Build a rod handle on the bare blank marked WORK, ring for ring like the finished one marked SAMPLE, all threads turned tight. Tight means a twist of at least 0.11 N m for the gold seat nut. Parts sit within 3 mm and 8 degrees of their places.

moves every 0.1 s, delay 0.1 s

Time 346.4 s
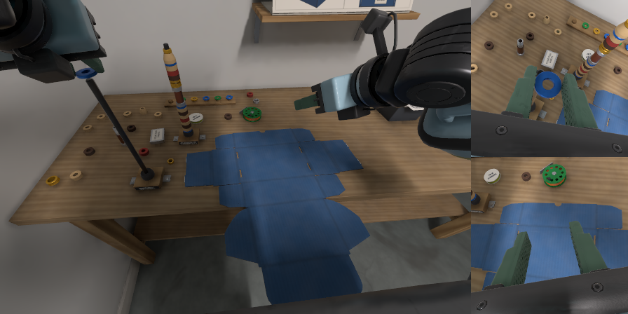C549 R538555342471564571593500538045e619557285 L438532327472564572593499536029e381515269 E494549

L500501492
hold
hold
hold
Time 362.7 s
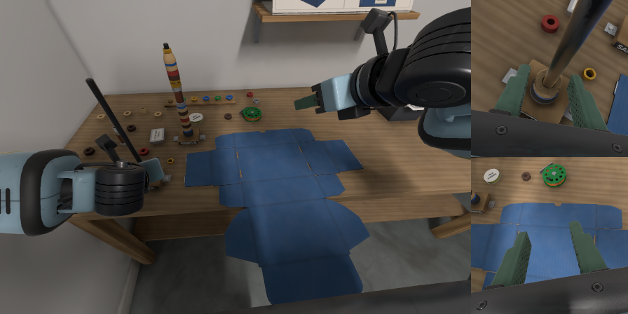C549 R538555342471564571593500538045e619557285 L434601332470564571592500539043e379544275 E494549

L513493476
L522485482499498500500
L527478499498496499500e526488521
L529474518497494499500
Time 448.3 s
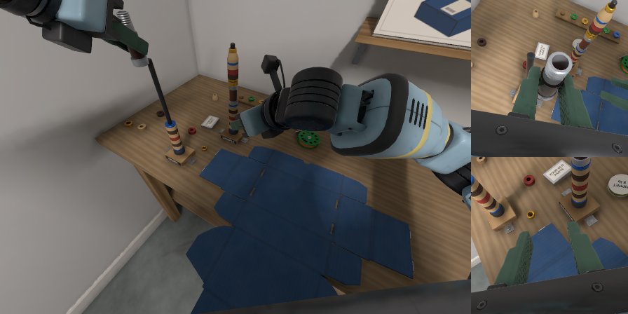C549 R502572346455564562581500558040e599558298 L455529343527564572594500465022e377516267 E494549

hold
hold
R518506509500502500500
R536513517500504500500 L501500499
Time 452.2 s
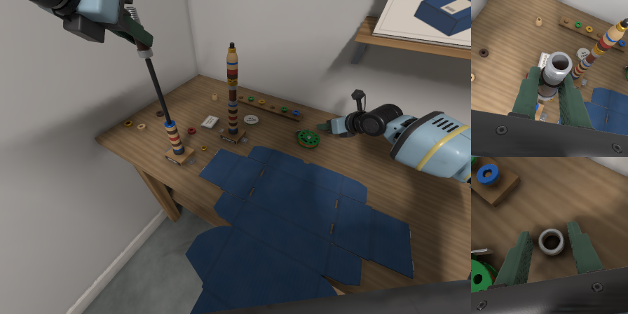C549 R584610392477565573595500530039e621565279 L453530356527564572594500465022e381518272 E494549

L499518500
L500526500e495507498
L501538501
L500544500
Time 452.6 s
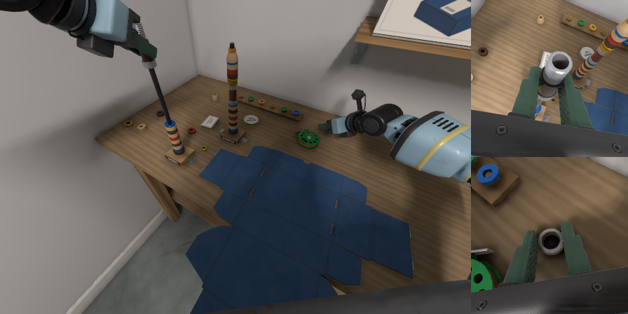C549 R584611392477565573595500530027e621565279 L453538357527564572594500465022e380521272 E494549

L500549500
L501548500
L501548500
L501546500
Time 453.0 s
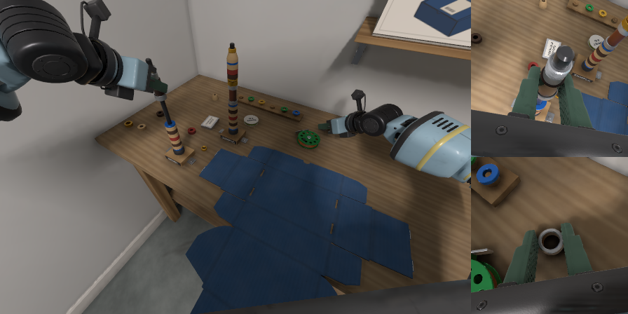C549 R584611392477565573595500530027e621566279 L453558357527564572594500466022e377530272 E494549

L501536500
L501525500500500500519
L501513500e501502501
hold
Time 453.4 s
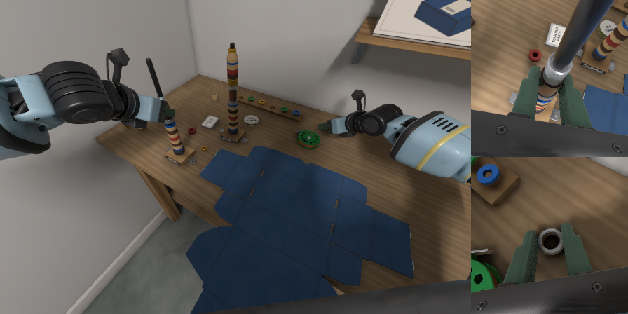C549 R584611392477565573595500530027e621565279 L453573357527564572594500465022e377538272 E494549

hold
hold
hold
hold
R500488500 L495498488
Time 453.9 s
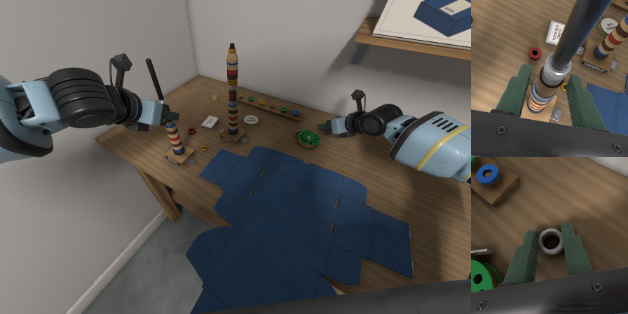C549 R584611392477565573595500530027e621566279 L453575357527564572594500465041e377538272 E494549

R497475499 L490496477500499500500
R487468492501499500500 L479498476500496500500
R475470483500498500500 L471503484500493500500
R467475478500497500500 L466511499500489500500
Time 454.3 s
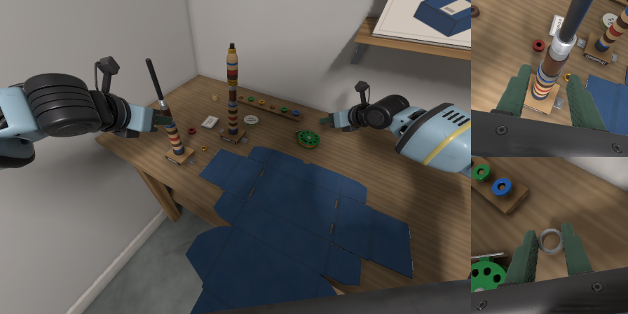C549 R582602391477564573595500531027e623563279 L448574350525564573595500468041e372538267 E494549

R463480477500497500500 L465515513500487500500
R465485478500497500500 L468516518500487500500
R470487481500497500500 L473513516500489500500
R483492488 L485508508500493500500
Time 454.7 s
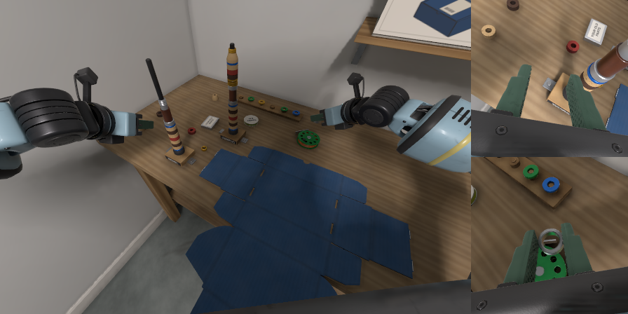C549 R567593381474564572594500534027e624561277 L434579353512564576599500485041e368541263 E494549

L495503502
R500500500
hold
hold
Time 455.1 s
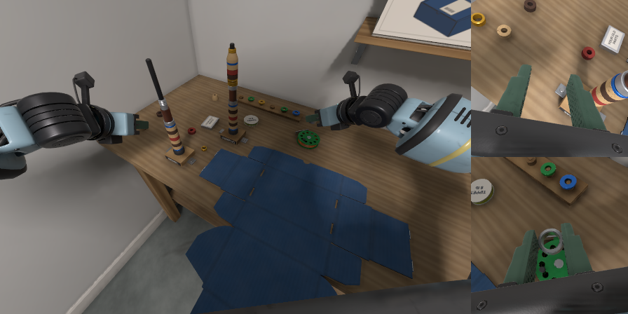C549 R562591378473564572593500536027e624560278 L430581355507564576600500491041e368542263 E494549

B500504500
B499512500
L499500500 B499519500
R497499499500500500500 L497500500500500500500 B498525500
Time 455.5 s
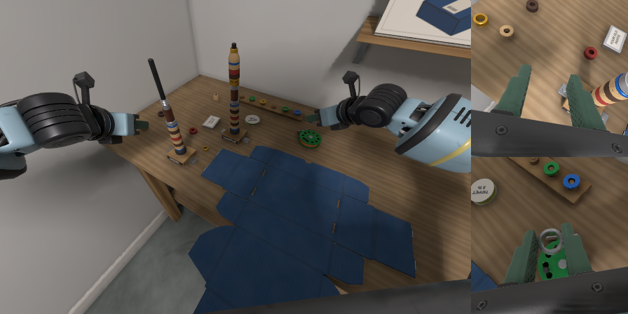C549 R562591378472564571593500536027e625560278 L430581355507564576600500491041e369542263 E494549

B498530500
R500500500 B498532500
B498531501
B498529501
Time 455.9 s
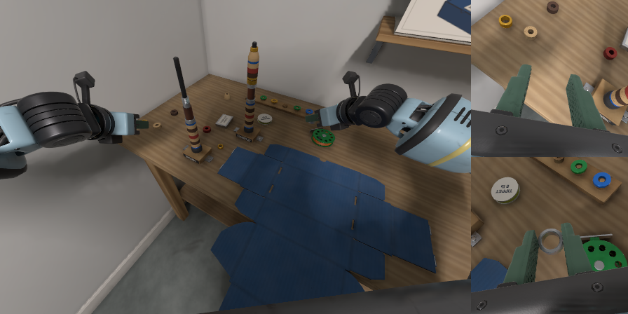C549 R562591378472564571593500536027e626560278 L430581356507564576600500491041e370542263 E494549

B499524500
B499518500
B499510500
B502505500
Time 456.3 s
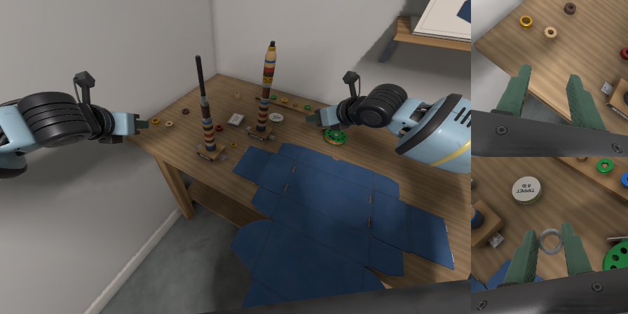C549 R562591378473564571593500536027e625560278 L430582356507564576600500491041e370542263 E494549

B512507500
B525515500
B536521500
B538523501
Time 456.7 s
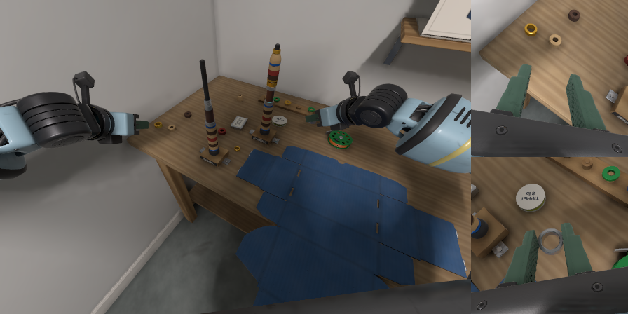C548 R562591378472564572593500536027e625560277 L430581356507564577600500491041e369542262 E494549

B532520501
B519512500
hold
hold
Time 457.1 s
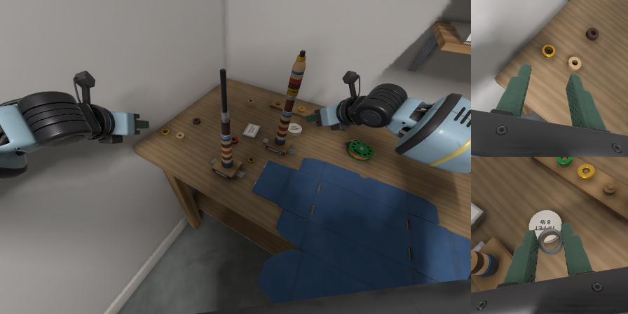C549 R562591378473565571593500536027e625560277 L430582355507564576600500491041e369542262 E494549

hold
hold
hold
hold
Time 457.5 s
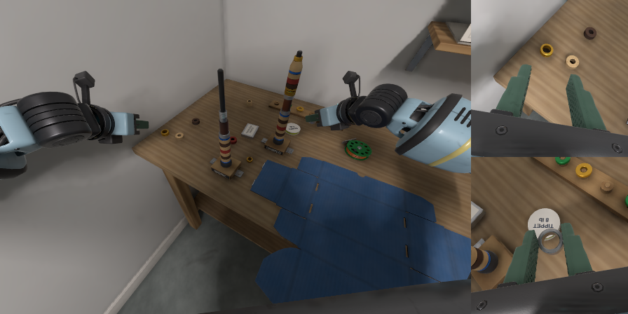C549 R562591378472564571593500536027e624560278 L430581356507564576600500491041e369542263 E494549

hold
R492493487500499500500 L501512515
R483485475500497500500 L502525530
R478479467500496500500 L503533538
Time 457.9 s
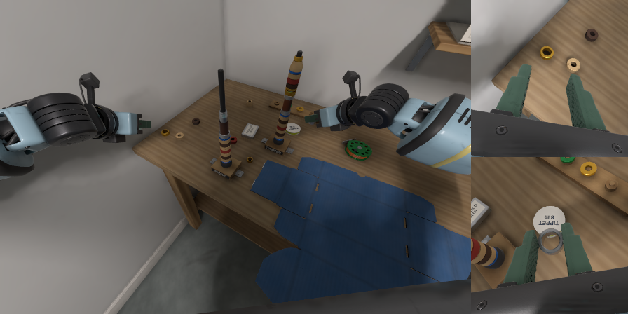C549 R560589374472564571593500537027e625560277 L430585360507564576600500491041e370543264 E494549

R475476463500496500500 L504533540
R472474463500496500500 L503531539
R469473465500496500500 L503527534
R467471469499496500500 L501517521
